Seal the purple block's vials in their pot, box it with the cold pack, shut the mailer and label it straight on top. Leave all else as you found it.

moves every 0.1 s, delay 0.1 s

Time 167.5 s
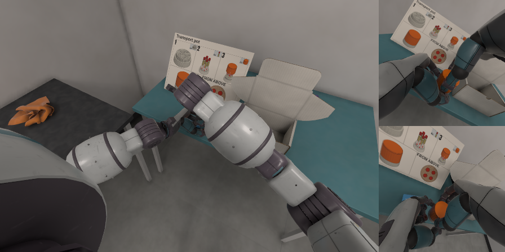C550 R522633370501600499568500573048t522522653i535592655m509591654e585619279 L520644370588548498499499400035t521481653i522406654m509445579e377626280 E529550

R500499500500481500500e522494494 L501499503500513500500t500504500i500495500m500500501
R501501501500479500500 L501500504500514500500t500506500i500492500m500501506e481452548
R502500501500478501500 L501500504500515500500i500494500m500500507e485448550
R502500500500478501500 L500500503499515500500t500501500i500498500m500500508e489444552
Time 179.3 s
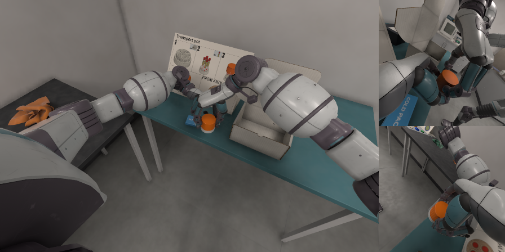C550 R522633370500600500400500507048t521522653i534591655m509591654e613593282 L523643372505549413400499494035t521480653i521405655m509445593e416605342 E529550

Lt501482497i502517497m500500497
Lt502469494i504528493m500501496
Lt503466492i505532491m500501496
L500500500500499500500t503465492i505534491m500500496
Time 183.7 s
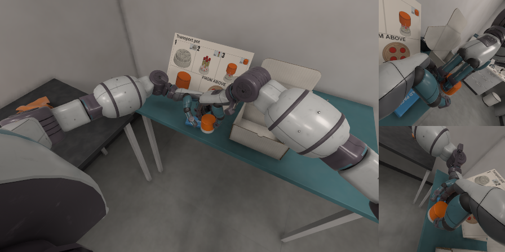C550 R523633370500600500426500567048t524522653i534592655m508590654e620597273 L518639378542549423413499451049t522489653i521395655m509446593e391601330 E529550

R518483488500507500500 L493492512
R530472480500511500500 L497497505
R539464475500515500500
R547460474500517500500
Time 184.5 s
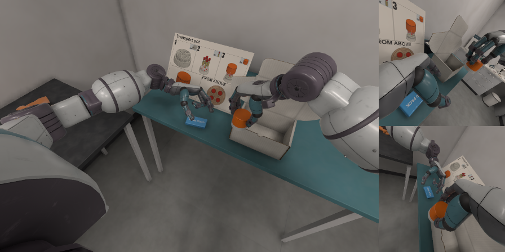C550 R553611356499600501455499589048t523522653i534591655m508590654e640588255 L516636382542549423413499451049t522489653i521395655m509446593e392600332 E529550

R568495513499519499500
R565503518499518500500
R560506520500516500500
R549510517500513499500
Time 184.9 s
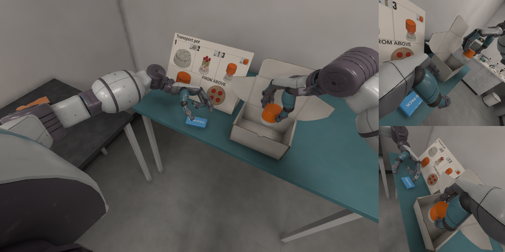C550 R580610362499600500480500598048t521522653i534591655m508591655e647585245 L516637382542549423413499451049t522489653i521395655m509446593e392600332 E529550

R535513512500510499500
R518519506
R507521502
R501515500
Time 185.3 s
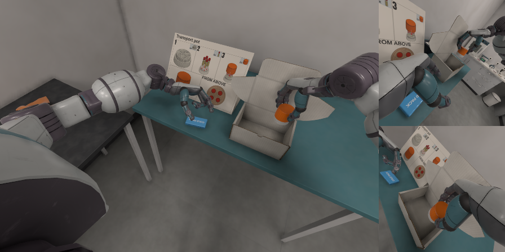C550 R592616366499600499492501600048t521522653i534591655m508591655e648586242 L516636382542549423413499451049t522489653i521395655m509446593e392600332 E529550

R500506500
hold
hold
Rm501484494
hold
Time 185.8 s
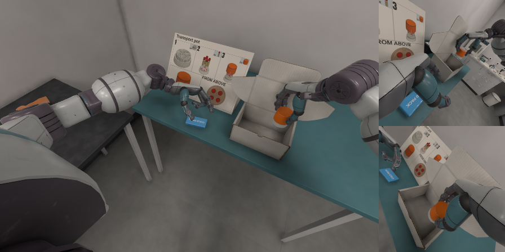C550 R592618366499600500491500600048t521522653i534591655m508591655e648588241 L516636382542549423413499451049t522489653i521395655m509446593e392600332 E529550

R500506500e501499499
R500518500
R500532499
R499543499
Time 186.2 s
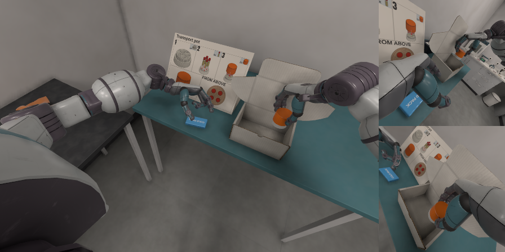C550 R592621366500600500491500600048t521522653i534591655m509591654e648588240 L516636382542549423413499451049t522489653i521395655m509446593e392600332 E529550

R499548499
R500548500
R500543499e494515493
R500536499
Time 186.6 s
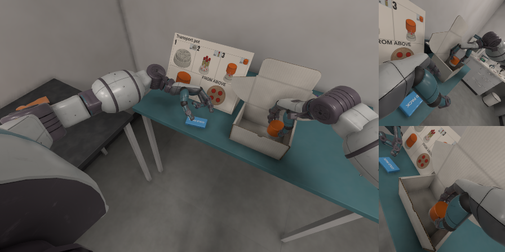C550 R592642366499600499491501600048t521522653i534591655m509591654e644597237 L516636382542549423413499451049t522489653i521395655m509446593e392600332 E529550

R499526499
R499518500
R500509500
R500504500
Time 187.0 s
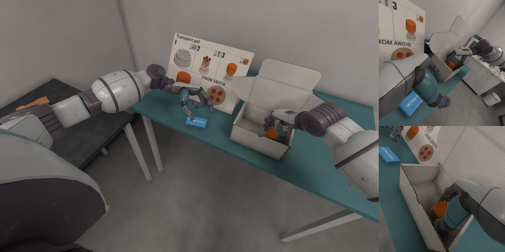C550 R592651366499600500492500600048t521522653i534591655m509591654e643600236 L516636382542549423413499451049t522489653i521395655m509446593e392600332 E529550

hold
hold
R500502500t504535491m499484495
R500503500
hold
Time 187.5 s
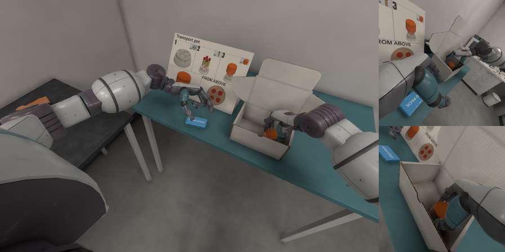C550 R592652366499600500491500600048t521522653i534591655m509591654e643601235 L516636382542549423413499451049t522489653i521395655m509446593e392600332 E529550

hold
R500502500t502518497i498490498m500492498 L496494504502494503500t500503500i500497500
R500501500t500499500i500499500m500499500 L491487508505488506500
R500500500i500501500m500501500 L484479513509482510500e459459493
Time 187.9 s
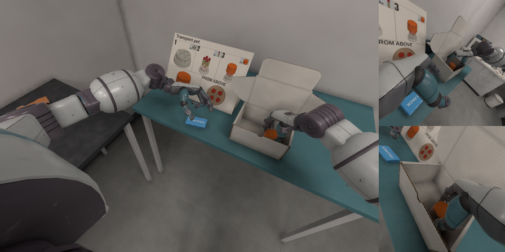C550 R592652366499600500491500600049t521521653i534591655m509591654e643601235 L515635383544551426415497447051t522490653i521393655m509445593e390599331 E529550

R500499500 L481479514512478513500
R500497499t500501500i500501500m500501500 L481484515513475514500
R500496499t500500499i500501500m500501500 L482495513512475514500
R500490500t500496500i500505500m500505500 L485505512511478513500e477460495
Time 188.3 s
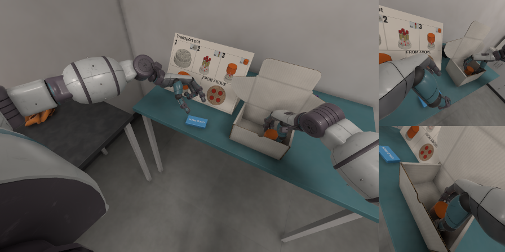C550 R592652366499600500491500600054t521519653i535594655m509593654e643600236 L508630391553571453439493421053t522492653i521392655m509445593e372577328 E529550

R500483501t500493500i499509500m500510500 L487510511511481511500
R500478501 L488516510510482510500
R501468500500501500500t500498500i499503500m500503500 L491524508508484509500
R501454499500502500500 L494531507508485508500
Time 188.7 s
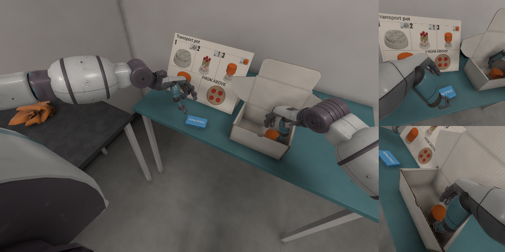C550 R592643366499600500492500600068t521513653i534602655m509602654e644597236 L503637396551583476461497408053t522492653i521392655m509445593e367570326 E529550

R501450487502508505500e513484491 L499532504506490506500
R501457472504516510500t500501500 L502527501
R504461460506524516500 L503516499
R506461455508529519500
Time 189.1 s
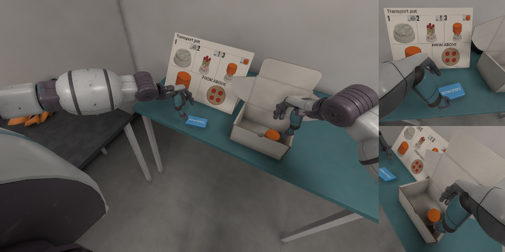C551 R592626358491599505507496600066t521514653i533601655m509601654e648593231 L503647396548586484470500405053t522492653i521392655m509445593e369575325 E529550

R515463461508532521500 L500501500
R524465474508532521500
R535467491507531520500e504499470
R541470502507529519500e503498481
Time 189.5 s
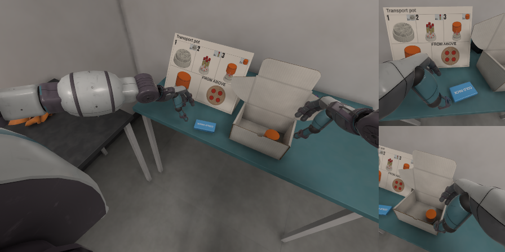C550 R598610347469592526550493586066t521514653i533601655m509601654e652595212 L503647397548586485470500405053t522492653i521392655m509445593e369576326 E529550

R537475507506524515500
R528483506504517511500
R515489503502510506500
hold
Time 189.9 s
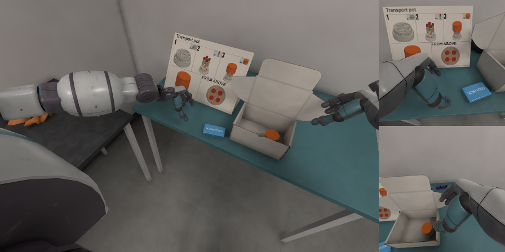C550 R611600349462582542574500567066t521515653i533601655m509601654e653594206 L503647396548586485470500405053t522492653i521392655m509445593e369576325 E529550

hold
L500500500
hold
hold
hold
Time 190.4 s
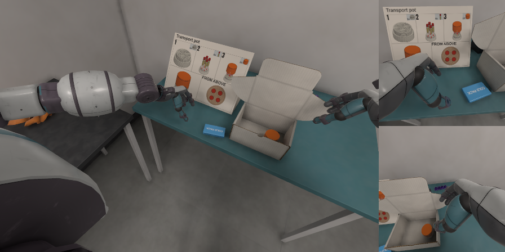C550 R611600349462582543575501566066t521515653i533601655m509601654e653595206 L503647396548586485470500405053t522492653i521392655m509445593e369576325 E529550

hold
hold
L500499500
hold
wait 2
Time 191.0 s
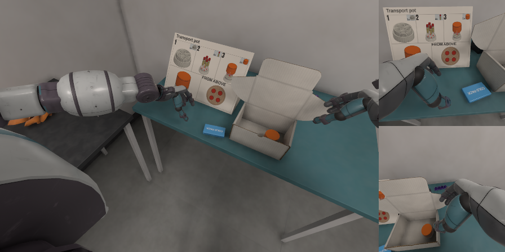C550 R611600349462582543575500566066t521515653i533601655m509601654e653595206 L503647396548586485470500405053t522492653i521392655m509445593e369576325 E529550

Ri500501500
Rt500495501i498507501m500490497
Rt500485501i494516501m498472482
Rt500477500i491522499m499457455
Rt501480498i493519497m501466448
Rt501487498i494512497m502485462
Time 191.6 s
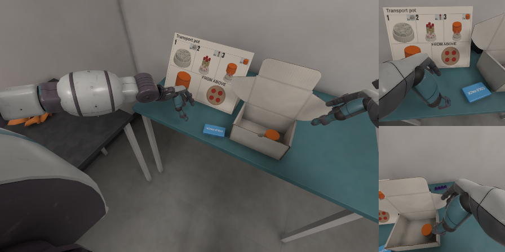C550 R611600349462582543575501566074t521499654i528618656m507570633e653595206 L503647396548586485470500405053t522492653i521392655m509445593e369576325 E529550

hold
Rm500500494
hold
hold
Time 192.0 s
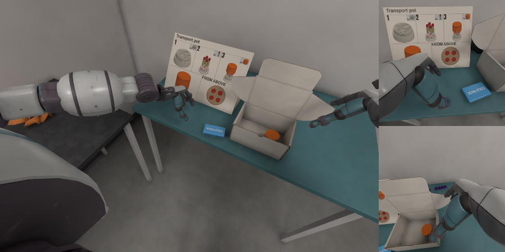C550 R611600349462582543575500566085t522487652i522630653m509555594e653595206 L503647396548586485470500405053t522492653i521392655m509445593e369576325 E529550

Rt500507501i500497501 L508500494500499500500
Rt500510501i500494502 L517500488
Rt499512501i499491502 L527501480500499500500
R501500500t499511500i499490501 L533500477500498500500
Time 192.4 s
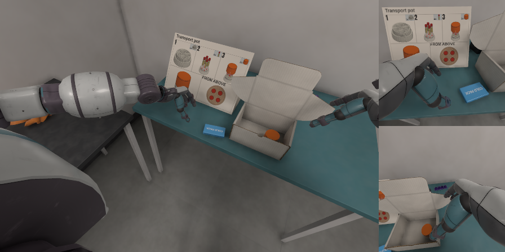C550 R611600349462582543575500566077t522493653i522627654m508555593e653595206 L506647394548586485471500404053t522492653i521392655m509445593e371578326 E529550

Rt500511500i500490500 L535500476
Rt500511500i500490500 L534500477500498500500e519522505
Rt500511500i500490500 L527500481e516518504
Rt500511500i500490500 L520500486e513514503
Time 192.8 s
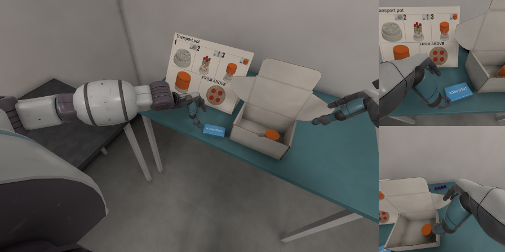C550 R611600349462582543575501566056t522507653i521613655m508555593e653595206 L519647385548586486473500404053t522492653i521392655m509445593e377588327 E529550

Rt500511500i500489500 L510501492
Rt500510500i500489500
Rt500508500i500489500
Rt500501500i500495500
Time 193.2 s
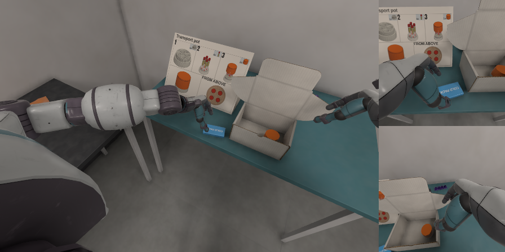C550 R612600349462582543575500566034t521522653i521598655m508555593e653595206 L524647381549586486473500404053t522492653i521392655m509445593e380592328 E529550

Rt500501500i500495500
Rt500501500i500496500
Rt501512498i502486498m500500497
Rt500501500i500499500m500499500 L503505500t500497500i500503500
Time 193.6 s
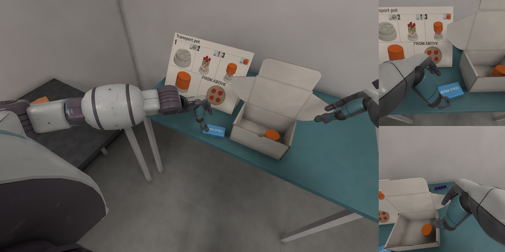C550 R612600349462582543575501566028t521524653i522591655m508555593e653595206 L524647382549586486473500404053t522492653i521392655m509445593e380592328 E529550

Rt500499500m500500501 L508514498t500495500i500502500
L513522496t500485500i501512500m500500497
L515525496t500499500i500501500m499500500
L513524497i500499500m500500501
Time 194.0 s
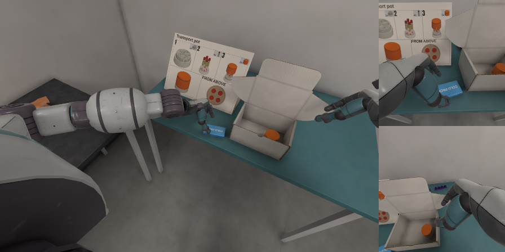C550 R612600349462582543575501566026t521526653i522590655m508554593e653595206 L527652381548586486473500404044t522486653i521396655m509445592e383596328 E529550

L509520498
L505516499
L502512499
L501509499
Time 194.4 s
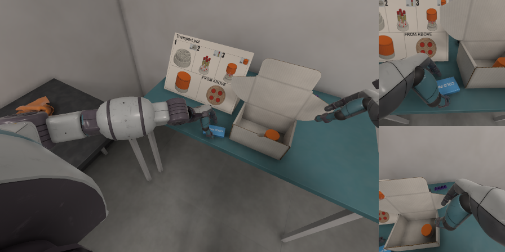C550 R611600349462582543575500566026t521526653i522591655m508554593e653595206 L531660380549586486473500404047t522488653i521396655m509445593e387602327 E529550

hold
hold
hold
hold
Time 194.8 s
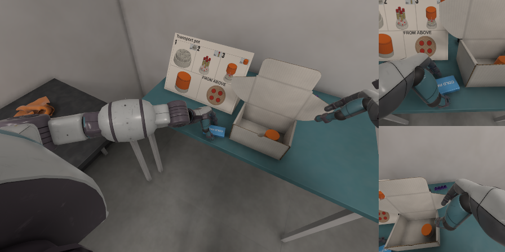C550 R612600349462582543575501566026t521526653i522591655m508554593e653595206 L531662380549586487473500404047t522488653i522396655m509445593e388603326 E529550

L500501500t499497501i499501500
L500499500t500494501i500504500
Lt500494500
Lt500496500i500504500
Lt500497500i500505500
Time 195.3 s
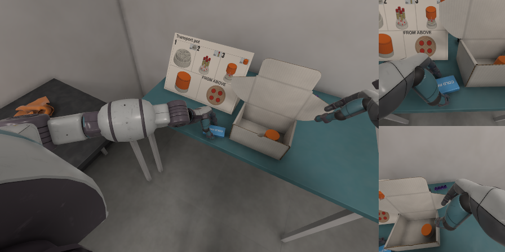C550 R611600349462582543575501566026t521526653i522591655m508554593e653595206 L531661380549586486473500404041t522484654i522399655m509445593e388603326 E529550

L500499500t500497500
Lt500496500i500505500
Li500505500
Lt499496500i500505500
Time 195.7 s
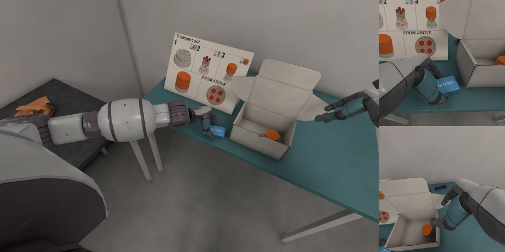C550 R612600349462582543575500566026t521526653i522591655m508554593e653595206 L531661380549586486473500404035t522480654i522404655m509445593e388603326 E529550

Lt500501500i500501500
Lt500494499i500507499m500500499
L500499500t501487498i502513498m500501496
L500489500t501482497i502518497e499493504
L500476500m500500496e497488507
L501462500501501501500t501481497i502519497m500500496e497483510
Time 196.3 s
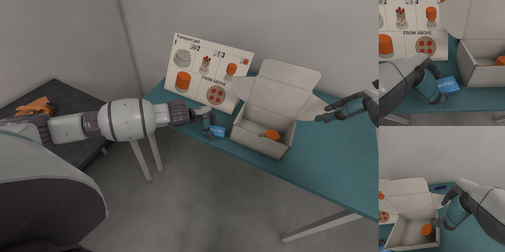C550 R612600349462582543575501566026t521526653i522591655m508554593e653595206 L531660380548586486473500404030t522478653i522408655m509446590e388602327 E529550

L502455499501502503500m500500496e499481513
L504443501502504506500m500500496e504477519
L507439500503505509500e512477524
L517439499504507512500m500500496e526482529
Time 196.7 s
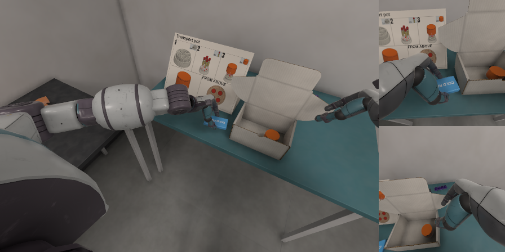C550 R612600349462582543575500566026t521526653i522591655m508554593e653595206 L532642380545588487471501404030t521478653i522408655m509446585e387594332 E529550

L529445497505508514500e543488534
L546460496505508514500m500500496e562498536
L558479495505508513500e575505534
L565491495505508512500m500499498e581507530
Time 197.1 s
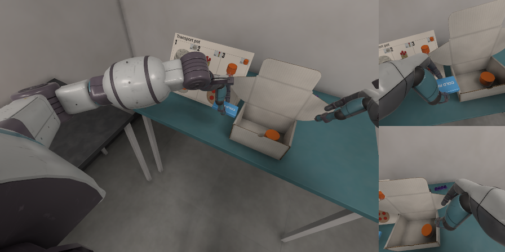C550 R612600349462582543575500566026t521526653i522591655m508554593e653595206 L542621380528595490462502407030t521478653i522408655m509446581e403590345 E529550

L564496496505507511500e579504524
L554498496504505509500e567500516
L541499496503504507500
L524505497502502504500
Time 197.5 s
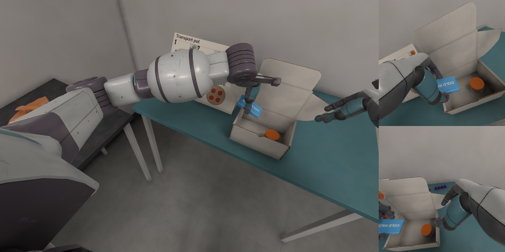C551 R611600349462582543575501566026t521526653i522591655m508554593e652595206 L565619378512599494453500412031t521478653i522408655m509445579e432591354 E529550

L511513498501501502500
L503518500
L500518501
L500513500
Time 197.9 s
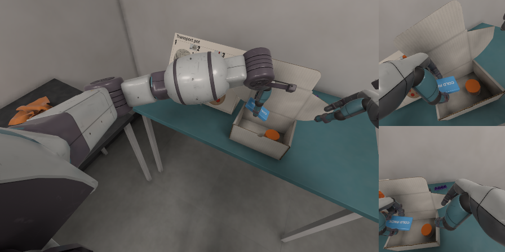C550 R612600349462582543575501566026t521526653i522591655m508554593e653595206 L572623378508600495451499413031t521478653i522408655m509445579e441593355 E529550

hold
hold
R500500500
hold
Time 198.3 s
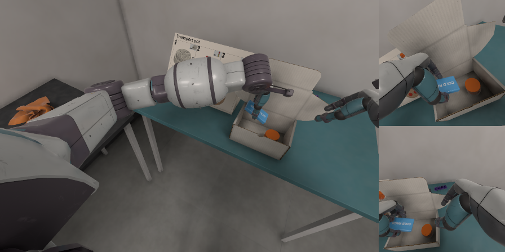C550 R612600349462582543575500566026t521526653i522591655m508554593e653595206 L572627378508600495451500413031t521478653i522408655m509445579e441594354 E529550

L499507500
L500518500
L500532500e496511494
L500541500t503481496m500499500e496514493
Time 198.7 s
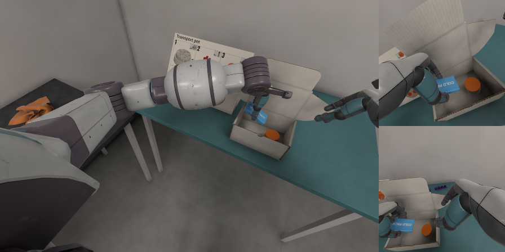C550 R612600349462582543575500566026t521526653i522591655m508554593e653595206 L572630378508600495451500413031t521478653i522408655m509445579e440596353 E529550

L499546500e496517490
L500547500e497518489
L500542500e498515490
L500535499
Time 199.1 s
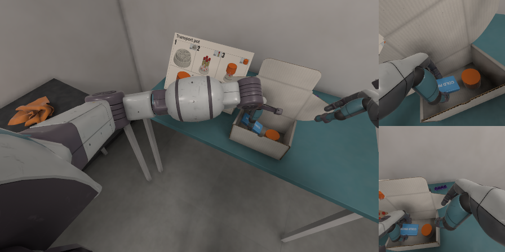C550 R612600349462582543575500566026t521526653i522591655m508554593e653595206 L572647377508600495451499413031t523477653i522408655m509444579e439602350 E529550

L500526499
L500518500
L499514500t500482497
hold
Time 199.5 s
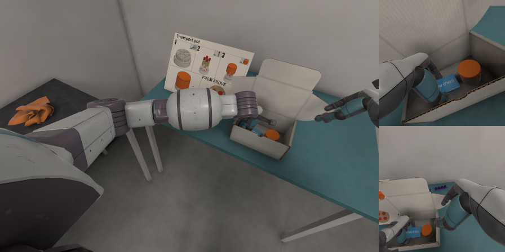C550 R612600349462582543575500566026t521526653i522591655m508554593e653595206 L572659377508600495451500413031t523477653i522408655m509444579e439606347 E529550

L500501500501500500500
hold
hold
R512500507502500502500t500501500i500497500 L500501500t501486498i502514497
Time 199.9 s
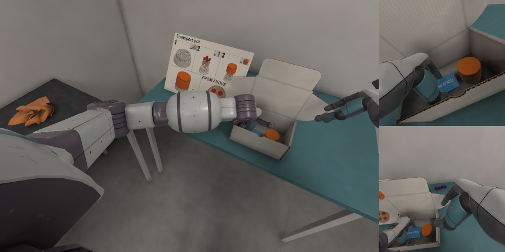C550 R612600349462582543575500566026t521526653i522591655m508554593e653595206 L572660377508600496451500413031t522477653i522408655m509444579e439607346 E529550

R525500514505500504500t500505500i501494500 Lt500495499i500505499
R540500521507499506500 Lt500501500i500499500
R546499524508499507500t500501500i500498499
R542498522507499506500t500505499i500493498m500500498 Lt500501500
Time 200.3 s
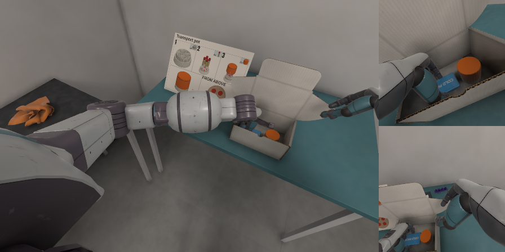C550 R620600354458578546575501567020t521529653i523586655m508554593e653595205 L572661377508600496451500413033t522478653i521407655m509444579e439607346 E529550

R529499516506500504500t500499500i499500500m500500499 L500498500i500499500
R515499509t500501500i500499500e501498499 L500488500t500503500i500497500
R505499503t501508499i501493499m500500498e501498499 L500476500t500506500i500492500m500501504
Rt501515497i502485497m500500496 L500461501i500494500m500500507
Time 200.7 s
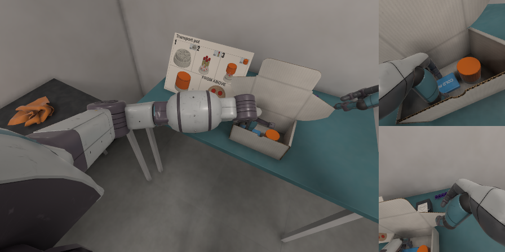C551 R632599361453571551574501567017t521531653i523583654m509554592e653594205 L572658377508600496451500413037t522481653i521404655m509444579e438606347 E529550

Rt500498501i500504501m500500501 L500453500t499502500i500497500m500500507e501481512
L500446500i500501500m500500507e502478514
L498444498499500499500m500501506e500477513
Ri499503500 L489447492498499497500m500501505e489482509
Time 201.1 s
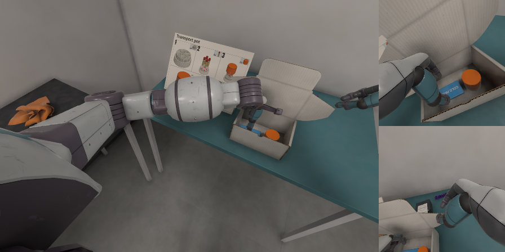C550 R632599361453571552574500567016t522533653i523584655m509554592e653595205 L572638378509600496451501413042t521484653i521400655m509445588e439598352 E529550

L479448486497497494500m500501503e477485504
L470449480496496492500e467488500
L466449477495496490500m500500501e461489497
L464451478494496489500e457488495
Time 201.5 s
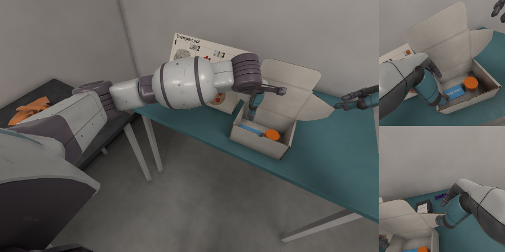C550 R632599362453571552574500567018t522531653i523585655m509554592e653595205 L565620372516598494454502411041t521484653i521400655m509446592e431594353 E529550

L464451484493496487500e454487493
L465454502493495484500e449486489
L467463522492494482500e447487484
L475479544492494483500
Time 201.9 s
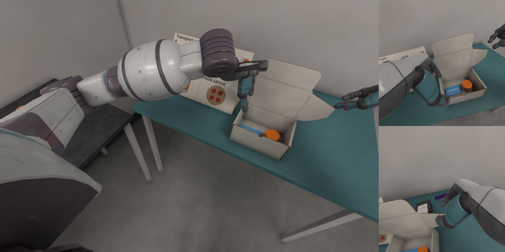C550 R632599361453571552574500567018t522531653i523585654m509554592e653595205 L552600366535593488460503408041t521484653i521400655m509446593e412589350 E529550

L485495558492494485500
L494508565493495486500
L499512566495495487500
L500512561496496489500
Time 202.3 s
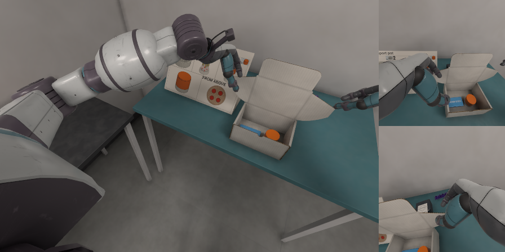C550 R632599362453571552574500567018t522531653i523585654m509554592e653595205 L546595386555582482468501405041t521484653i521400655m509446593e400588345 E529550

L499512554497496490500e505507500
L499508542498496492500e505504500
L499507528499497495500e504504500
L500502514500498497500
